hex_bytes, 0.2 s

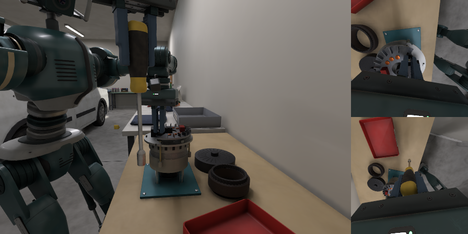R -59 -38 279, 0 100 2, -85 1 -52, 29. L -50 137 512, 0 100 0, -97 0 23, 9. Base. Camera 327, 0 19 98, 100 0 0

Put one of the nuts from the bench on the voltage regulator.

800800800800800800FFF7FF801826800800800FFF800800800
